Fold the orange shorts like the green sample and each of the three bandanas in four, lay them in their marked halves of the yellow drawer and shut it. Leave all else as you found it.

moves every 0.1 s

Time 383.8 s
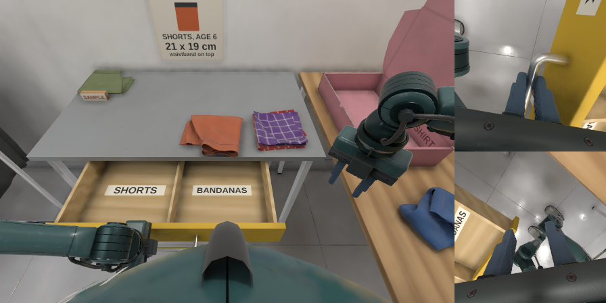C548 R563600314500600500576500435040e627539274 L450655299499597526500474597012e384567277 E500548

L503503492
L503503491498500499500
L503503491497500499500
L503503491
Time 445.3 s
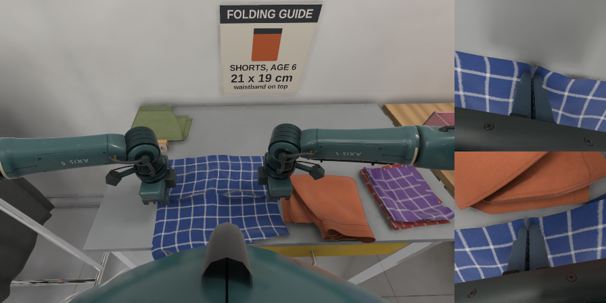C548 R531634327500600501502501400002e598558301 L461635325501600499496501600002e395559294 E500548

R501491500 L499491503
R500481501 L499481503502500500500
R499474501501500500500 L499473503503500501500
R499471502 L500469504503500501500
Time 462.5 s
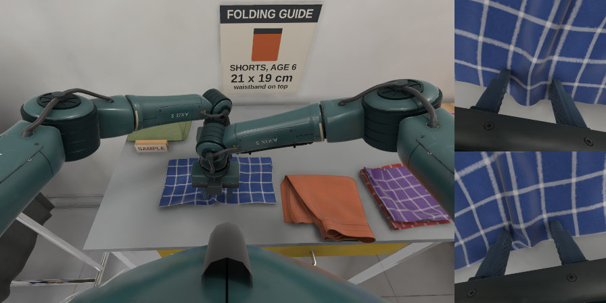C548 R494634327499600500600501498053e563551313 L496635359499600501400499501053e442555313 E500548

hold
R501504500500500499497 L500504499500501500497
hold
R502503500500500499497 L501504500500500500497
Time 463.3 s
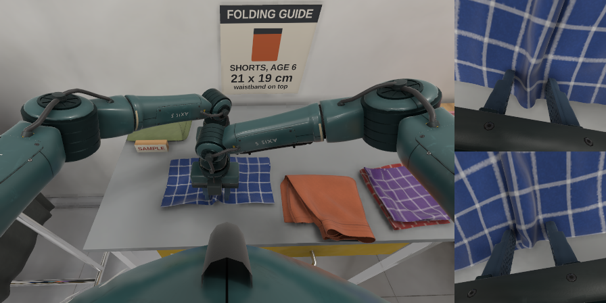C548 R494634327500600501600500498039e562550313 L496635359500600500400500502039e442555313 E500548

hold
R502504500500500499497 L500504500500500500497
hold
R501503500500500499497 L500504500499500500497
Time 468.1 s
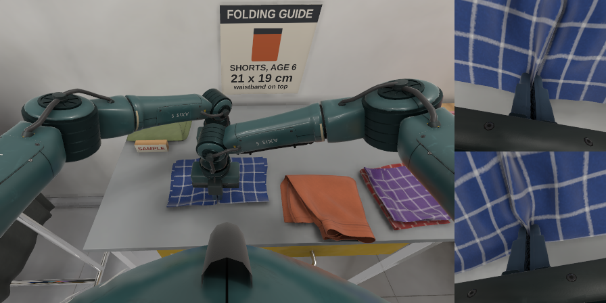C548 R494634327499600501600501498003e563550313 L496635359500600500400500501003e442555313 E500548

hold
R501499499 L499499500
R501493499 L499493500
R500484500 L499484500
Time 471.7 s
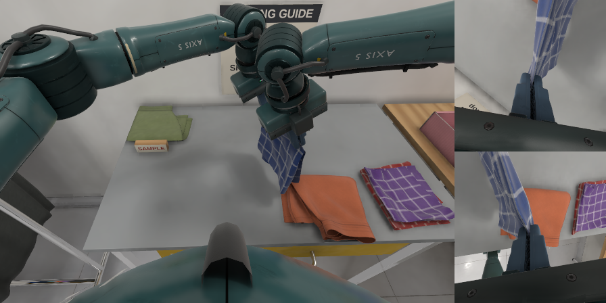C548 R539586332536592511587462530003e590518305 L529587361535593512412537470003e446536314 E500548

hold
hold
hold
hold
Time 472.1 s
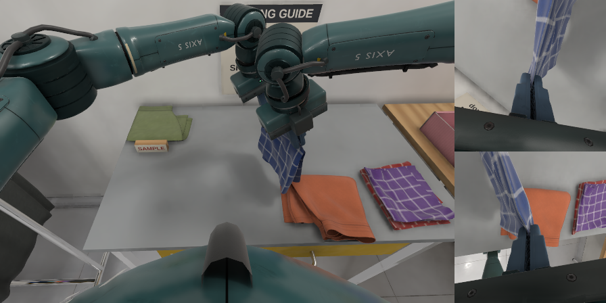C548 R539586332536593511587462530003e590518305 L529587361535593512412537470003e446536314 E500548

hold
hold
hold
hold
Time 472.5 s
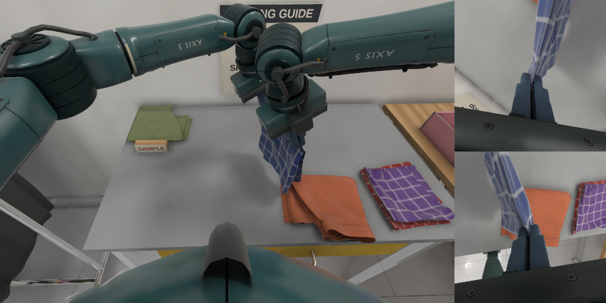C548 R539586332536593511587462530003e590518305 L529587361535593512412537470003e446536314 E500548

hold
hold
hold
hold
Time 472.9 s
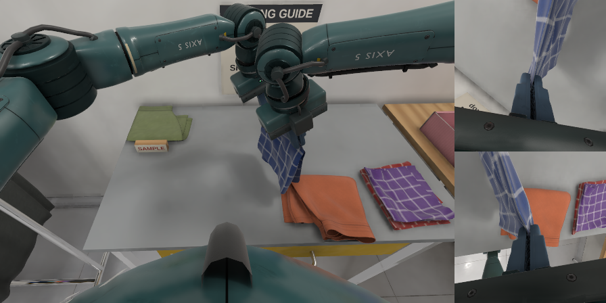C548 R539586332536593511587462530003e590518305 L529587361535593512412537470003e446536314 E500548

hold
B500499500
B500497498
B501493496
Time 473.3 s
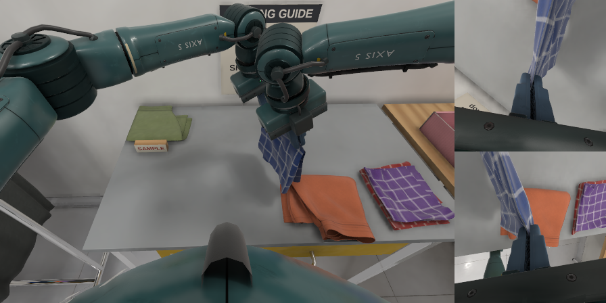C548 R539586332536592511587462530003e590518305 L529587361535593512412537470003e446536314 E500548

B502489494
B502485493
B503481491
B503478489
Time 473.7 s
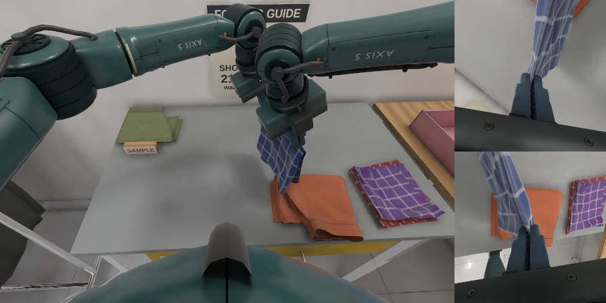C548 R539586332536592511587462530003e590518305 L529587361535593512412537470003e446536314 E500548

B504475487
B504472485
B505469484
B505467483
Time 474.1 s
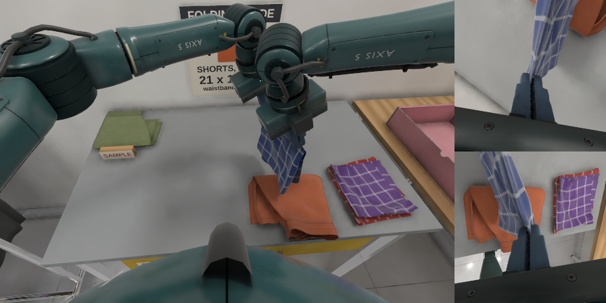C548 R539586332536592511587462530003e590518305 L529587361535593512412537470003e446536314 E500548

B505465482
B505463481
B505462480
B506461480
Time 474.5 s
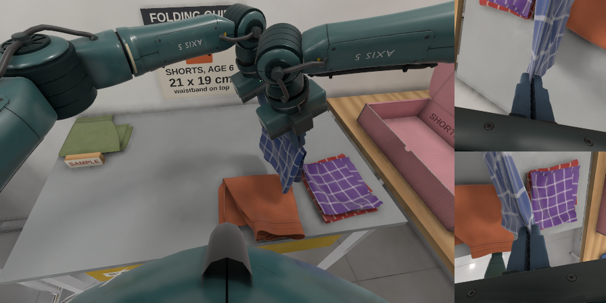C548 R539586332536593511587462530003e590518305 L529587361535593512412537470003e446536314 E500548

B506461480
B506461480
B505461480
B505461480
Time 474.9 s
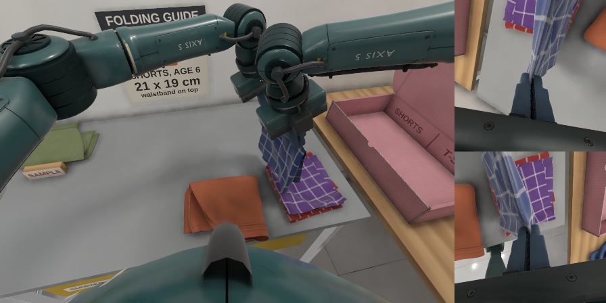C548 R539586332536593511587462530003e590518305 L529587361535593512412537470003e446536314 E500548

B505463481
B506465482
B505467483
B505469484
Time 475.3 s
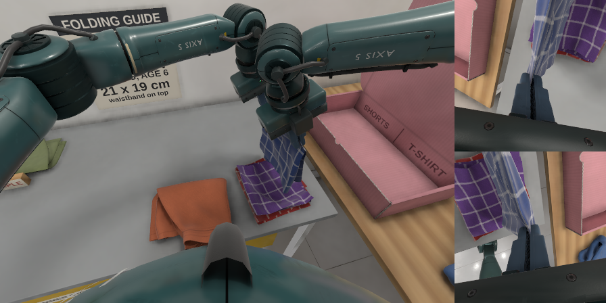C548 R539586332536593511587462530003e590518305 L529587361535593512412537469003e446536314 E500548

B504471485
B504474487
B503478488
B503481490
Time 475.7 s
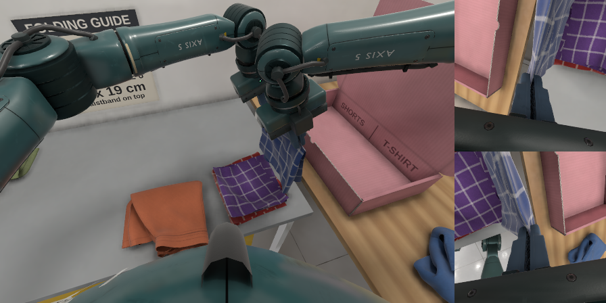C548 R539586332536593511587462530003e591518304 L529587361535593512412537469003e447536315 E500548

B503485492
B502488494
B501492496
hold
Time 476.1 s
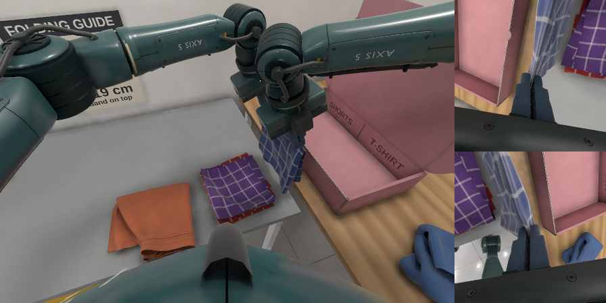C548 R539586332536593511587462530003e590518305 L529587361535593512412537469003e446536314 E500548

hold
R499500500
hold
hold
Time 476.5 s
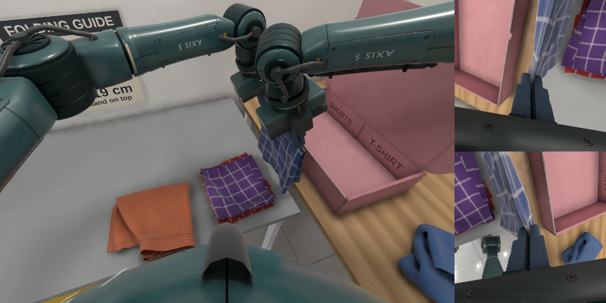C548 R539586332536592511587462530003e590518305 L529587361535593512412537469003e446536314 E500548

hold
hold
hold
hold
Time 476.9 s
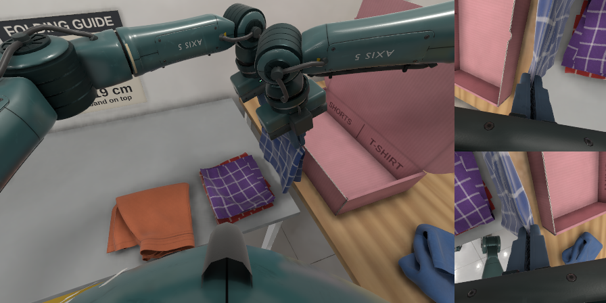C548 R539586332536592511587462530003e590518305 L529587361535593512412537469003e446536314 E500548

hold
hold
hold
hold
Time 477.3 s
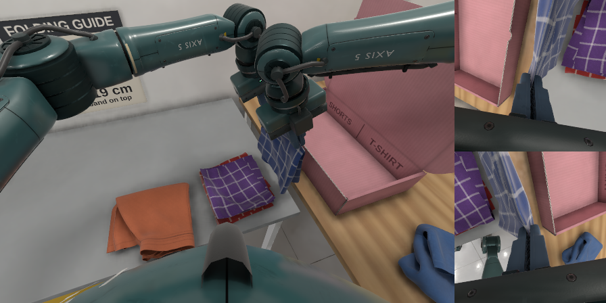C548 R539586332536593511587462530003e590518305 L529587361535593512412537469003e446536314 E500548

hold
hold
hold
hold
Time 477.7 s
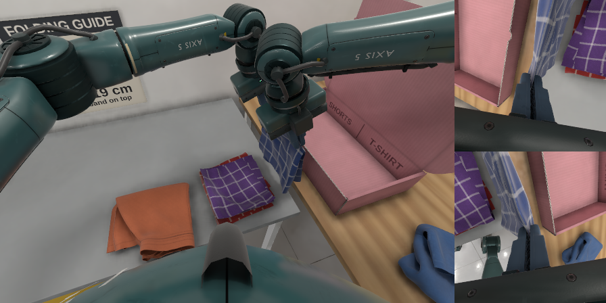C548 R539586332536593511587462530003e590518305 L529587361535593512412537470003e446536314 E500548

hold
hold
hold
hold
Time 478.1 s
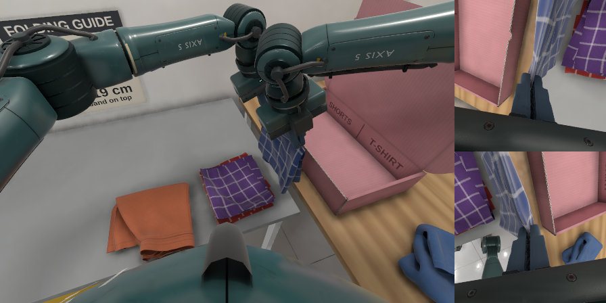C548 R539586332536593511587462530003e590518305 L529587361535593512412537470003e446536314 E500548

R500505499 L500504500
R500510499501500499500 L500508499501500499500
R500516498501500498500 L500514498501501497500
R499519498501500497500 L499516498501501497500
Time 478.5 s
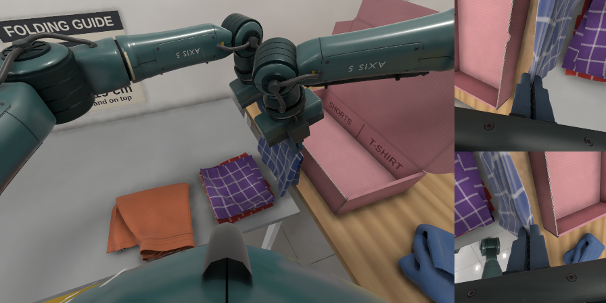C548 R539591331538592512587460530003e589520306 L529591361537592512413539470003e444538314 E500548

R498518497501501497500 L498516498501500497500
R496514497502501497500 L497512498502500496500
R491509496502500497500 L491509497502500496500
R485506494501500497500 L486506495501500496500
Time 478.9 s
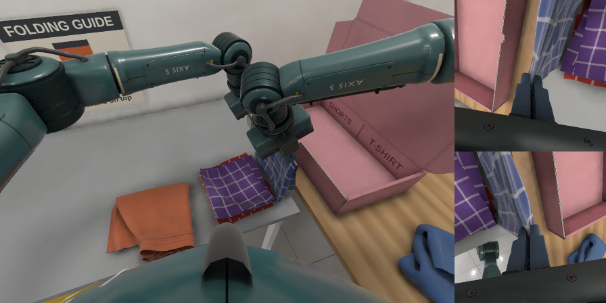C548 R536596330542590514585456528003e584523308 L526596359542590515415545471003e439542314 E500548

R480504493501500497500 L480504493501500497500
R476504491501500497500 L476503491501501497500
R474504491501500497500 L474503491501500497500
R475505491501500496500 L475505492501500496500
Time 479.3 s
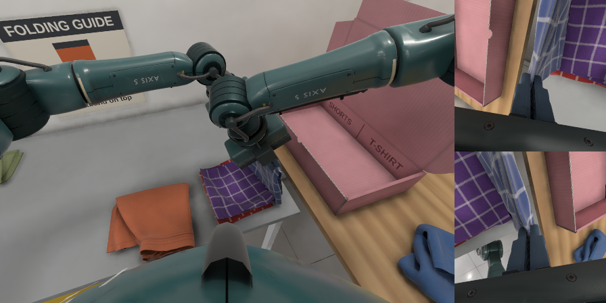C548 R526598326546587516583451528003e573524311 L516598356546587516417549472003e426544312 E500548

R478506493501500496500 L478507493501500497500
R480509494501500497500 L480509494501500497500
R482511494501500497500 L482511494501500497500
R483512494501500497500 L483513494501500496500
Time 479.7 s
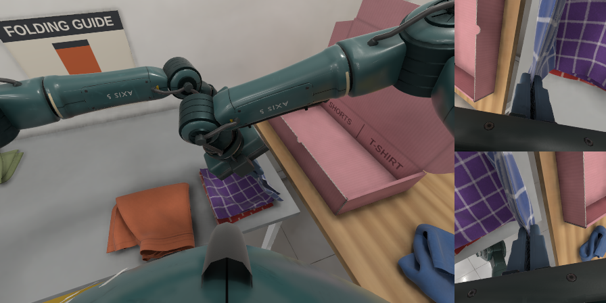C548 R518602323551585517580447527003e561527313 L508602353551585517420553473003e415547308 E500548

R483513494501500497500 L483514494501500497500
R483514495501500497500 L483514495501500497500
R484514495501500498500 L484515495
R485514495501500498500 L484515495500500498500
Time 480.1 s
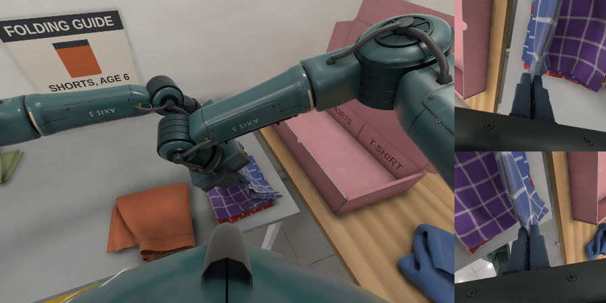C548 R511608321554582518578443526003e551532313 L501608351554582518422557474003e407551304 E500548

R485515495 L485516495
R485516495501500499500 L485516495501500499500
R486516495501500498500 L485517495501500498500
R486516495 L485517495501500498500
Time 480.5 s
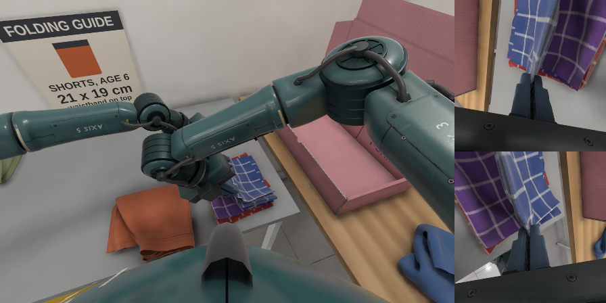C548 R505614319556581519576441525003e543537312 L495615349556581519424559474003e402555299 E500548

R487516496500500499500 L486517496
R488517496501500499500 L487517496501500499500
R488517496501499498500 L487517496501500498500
R489516496 L489516496
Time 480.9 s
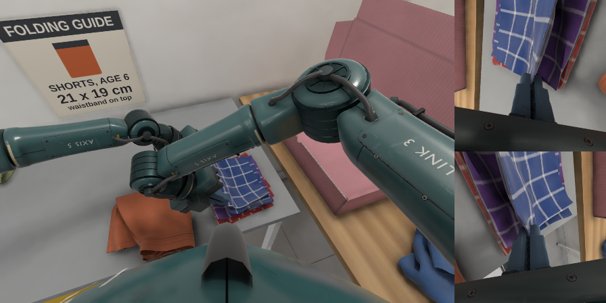C548 R499622317558579519575439525003e535543310 L489622347558579520425561475003e397559295 E500548

R492512498500500499500 L491512498500500499500
R495508499 L495509499
R497505499 L497504499
hold
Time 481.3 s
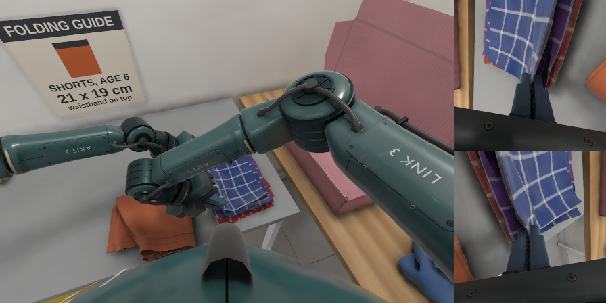C548 R497625316558579519575438525003e532546309 L487625346558579519425561475003e396560293 E500548

L500500500
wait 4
L499500501
hold
hold
hold
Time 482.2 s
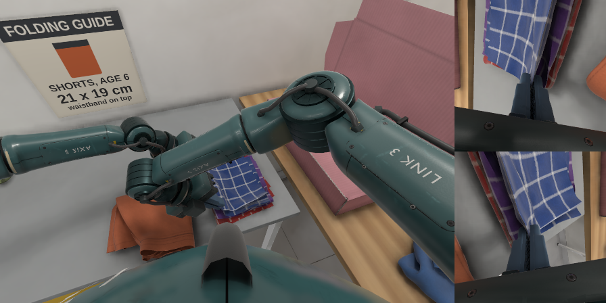C548 R497625316558579519575439525003e532546309 L487625346558579519425561475003e396561293 E500548

R500501499 L499501500e499497500
R499501499 L498502499
R499501499
hold
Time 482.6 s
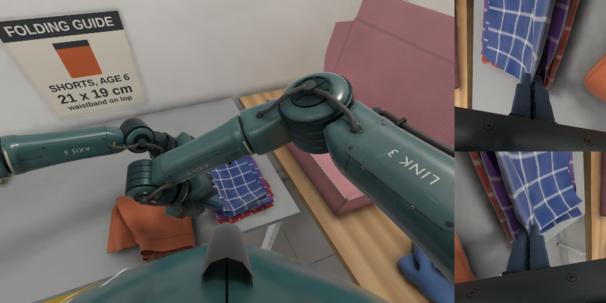C548 R497625316558579519575439525003e531546309 L486626346558579519425561475003e396560293 E500548

hold
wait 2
R500500500500500500515 L500500500500500500515
hold
hold
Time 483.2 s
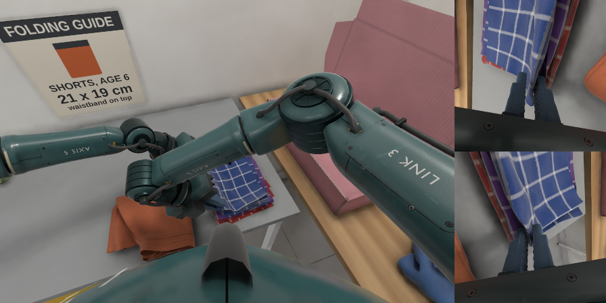C548 R497625316558579519575439525013e531546309 L486626346558579519425561475017e396560293 E500548

hold
hold
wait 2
R493500497 L492499498
R485500494 L484499496
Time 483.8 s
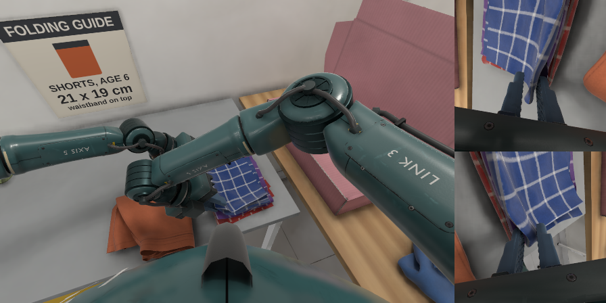C548 R496625316558579519575439525018e530547308 L485626346558579519425561475018e395560292 E500548

R482499492 L481499495
R483498493 L482498495
R485496494 L483496496
R486493494e494507496 L484494496
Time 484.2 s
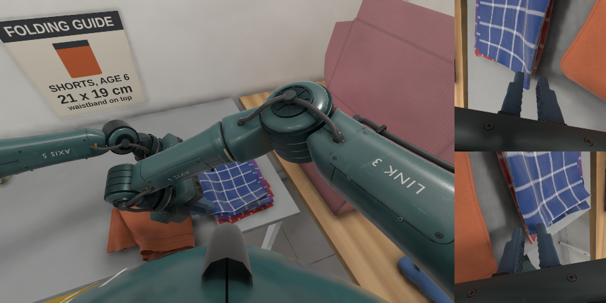C548 R489624313558579519575438525018e524548305 L477625344558579519425561475018e389559288 E500548

R487488494e497512497 L485490495
R489486495e498514497 L486488496
R494490497e499509498 L492492498
Re501504500 L497498499
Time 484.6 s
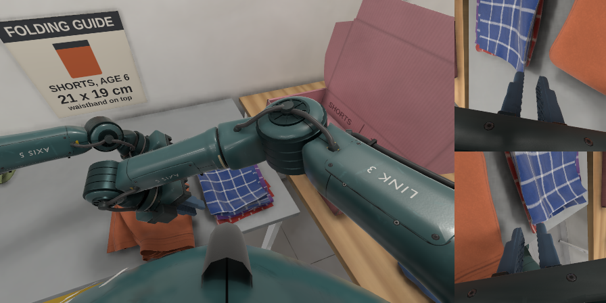C548 R484620311558579519575439525018e524552305 L472621342558579519425561475018e385556284 E500548

hold
hold
R505496502500501502540 L496496499500502502540
R510491504499503505540 L490493497500505504540
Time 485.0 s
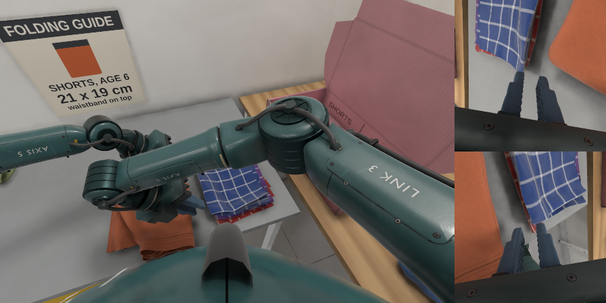C548 R485619311558580519576439525019e525552305 L471620342557580519424560475018e385556284 E500548

R517485507498505508540e528480515 L484488494499509507540
R522480509498507511540e535467517 L480484492498511510540
R525478511498508513540e544465516 L478481491498513512540e498491500
R525480511497508514540e549475511 L478483491498514513539e498486501
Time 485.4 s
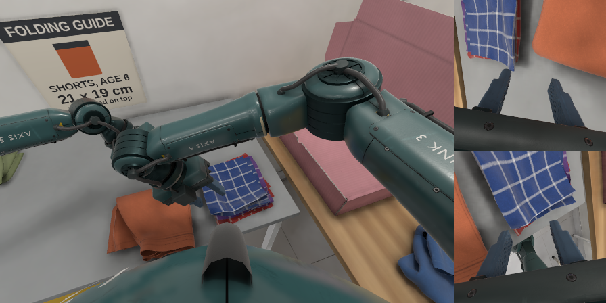C548 R494611315546588512586452519056e540541312 L463614339548587509414549487055e383551283 E500548

R522484510496508514540 L480487492498514513500e500484504
R520488509497509513540 L483490493499515512500e503484507
R517495508498510509500 L487496493500516510500e502493504
R514498508500510506500 L489497495502517507500e501495502
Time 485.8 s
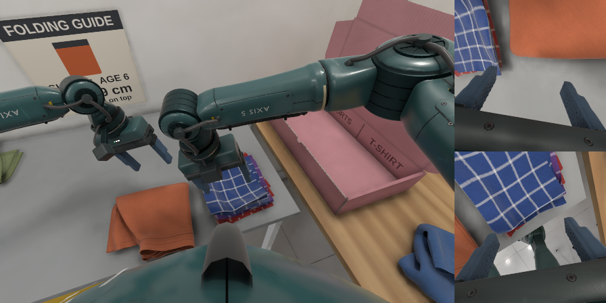C548 R502606319531595504595469508092e559537314 L456609336534594499406534507085e383545284 E500548

R512501508501510505500 L490499495503518505500
R512501508501510504500 L491499495503518505500
R512500508500510504500 L492500494503518505500
R511500508501510504500 L492499494503519505500
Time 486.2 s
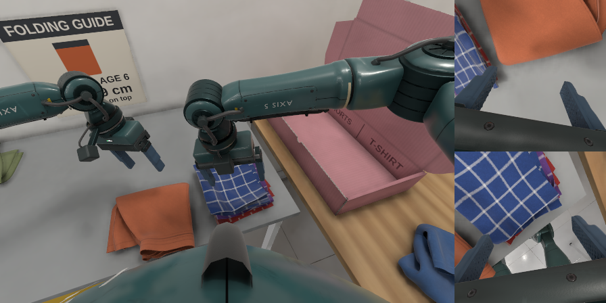C548 R508606322524597500597476494105e567537314 L452609334526596495409526533085e383544285 E500548

R511501508501509504500 L492499494504518505500
R510501508501509504500 L494499494504518504500
R509501507501510504500 L494500494503518505500
R508501507501510504500 L495500495503518505500
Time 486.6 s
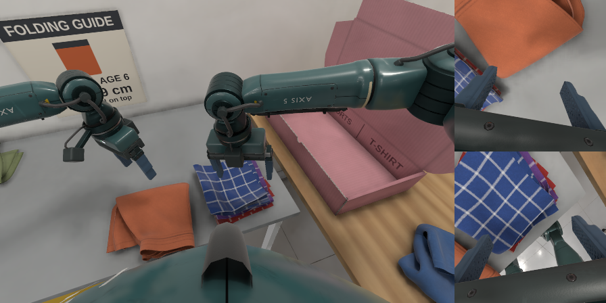C548 R512606326518598499596482479105e574538313 L449609331518598495420518558085e383543284 E500548

R508501507501510504500 L496500494503518505500
R507500507501510505500 L496499494503518505500
R506500506501510505500e514508496 L496499494503519505500
R505501506501510504500 L497500495504519504500
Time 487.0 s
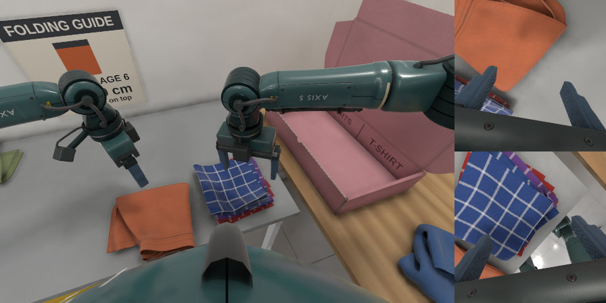C548 R515606329511599498593489465105e580540311 L447608329510599495438510578085e383543284 E500548

R504502506501510504500 L498500495504518504500
R502501505501510504500 L498500495503518505500
R502501504501510504500 L500500496503518505500
R501501504501509504500 L501500497503518504500
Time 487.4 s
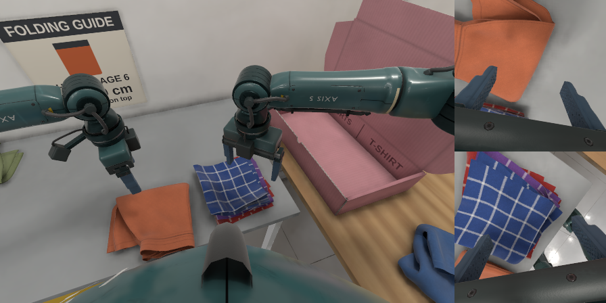C548 R516607331505600498587494451105e584542310 L446609327503600499461502592085e384542285 E500548

R500501504501509502500 L501500497502518503500
R498501503501509501500 L501501496501519501500
R498501503501508501500 L501501497500519500500e501497501
R499501503501508500500 L501501497500519500500
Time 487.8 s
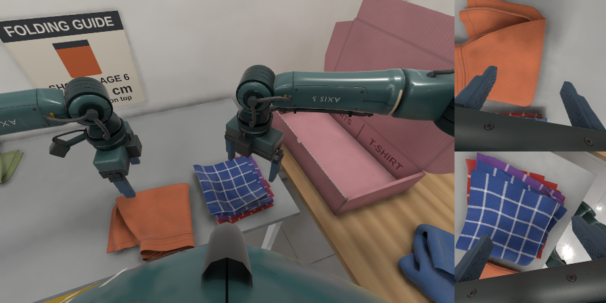C548 R516607332503600499580497441105e585543310 L447609326500600500488500599085e384541285 E500548

R500501503500508500500 L501501497500519500500
R499501502500508500500 L501502497500519500500
R499501502500508501500 L501503497500519500500
R499502503501508501500 L502503497500519500500
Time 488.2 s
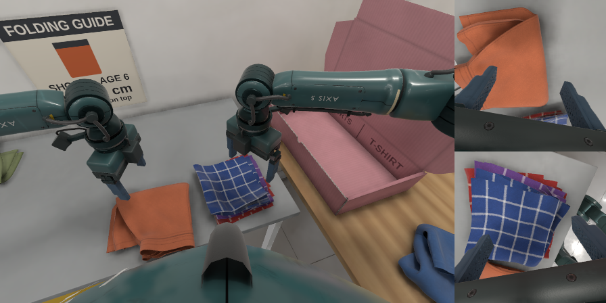C548 R515607333502600499573497431105e585543310 L447609324500600500517500599085e384541285 E500548

R499502503501508500500 L502503497500519500500
R499502502500508500500 L503503497500519500500
R499501502500508500500 L503504497500519501500
R500501503501509500500 L503504497500519501500
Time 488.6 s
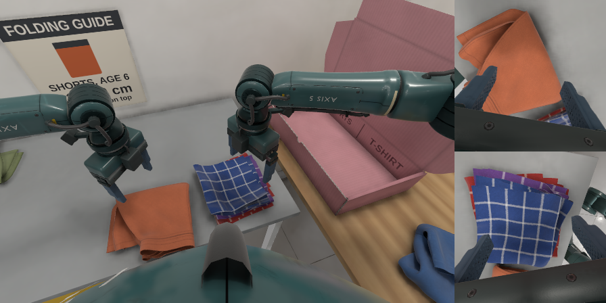C548 R515608334502600499564498423105e584544310 L448611323500600500544500590085e384542285 E500548

R499502503501509500500 L503504497500519500500
R499502502500508501500 L503504497500519500500e500497501
R499502502500508501500 L503505497500519500500
R500501503501508500500 L504504498500519500500
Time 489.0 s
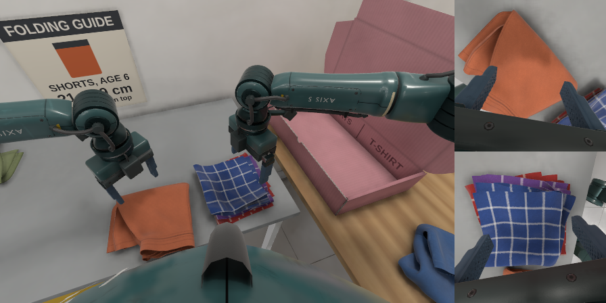C548 R514609335501600499553499415105e584544310 L449613322500600500567500574085e384542286 E500548

R499502503501508500500 L505505498500519500500
R499502502500508500500 L505505498501519500500
R500502502500508501500 L505506498501519500500
R500501502501508501500 L505506498500519500500
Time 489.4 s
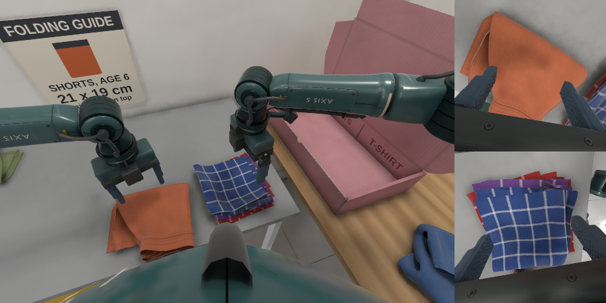C548 R514610336501600500543499410105e583545310 L452615321501600501585499552085e386543287 E500548

R499502502501508500500 L506505498500518500500
R499502501500507500500 L506504499500516500500
R499502501500505500500 L505504499500513501500
R500501501500504500500 L503503499500509501500
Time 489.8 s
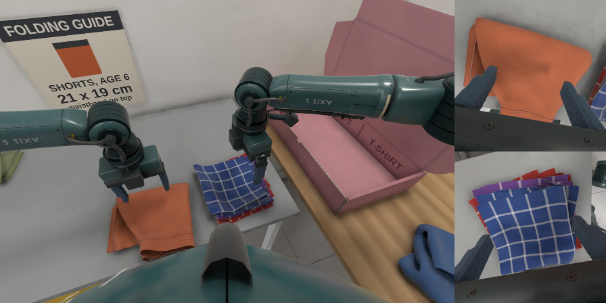C548 R514611337501600500533500406105e583545310 L454617320500600500595500530085e387544289 E500548

L501501499500504500500
hold
L500500500
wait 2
L501504500
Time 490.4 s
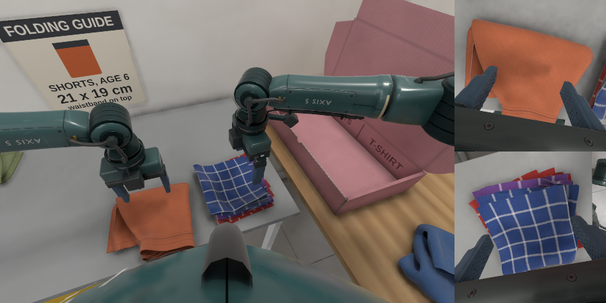C548 R514611337501600500532500405105e583546310 L454617320500600500596500527085e387544289 E500548

L501508500
L501512500500501500500
L502516500
L502519500
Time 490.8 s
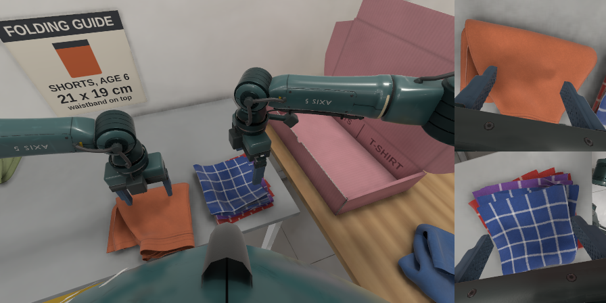C548 R514611337501600500532500405105e583546310 L455621320500600500597500526085e388546290 E500548

L502520500
L502519500500501500500e505506504
L502518500e505505504
L501514500
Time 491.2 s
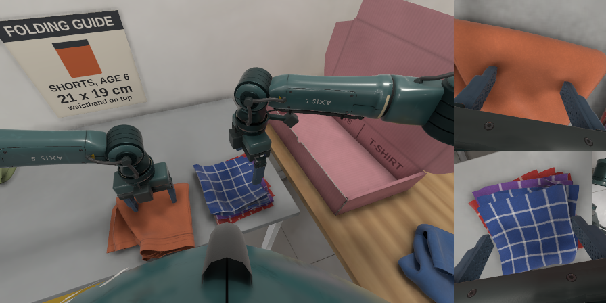C548 R514611337501600500532500405105e583546310 L456629320500600500597500525085e390549292 E500548

L501510499
hold
hold
L500501500
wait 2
